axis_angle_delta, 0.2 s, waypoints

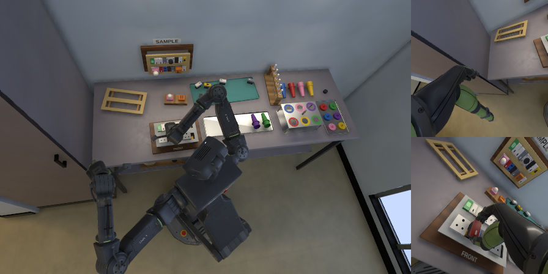R 378 -25 101, 0 1 -100, 89 -45 -1, 39, tips 14 19 124, 23 73 126, 7 74 125, -10 43 56, -22 42 51. L 302 358 305, 0 0 -100, -100 0 0, 96, tips 15 12 123, 21 -106 124, 4 -106 125, -13 -107 122, -28 -104 102. Base. Camera -131 301 1377, 26 -35 -90, -63 -77 11

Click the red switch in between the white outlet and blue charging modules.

right position: 0.0 0.0 -1.0; gripper: 2.4; thumb: 0.6 4.7 -2.0; index: -0.2 -2.7 -0.9; middle: -0.2 -2.4 -0.9; ring: 0.0 0.0 0.0; little: 0.0 0.0 0.0
left position: 0.0 0.0 0.0
base: 0.0 0.0 0.0
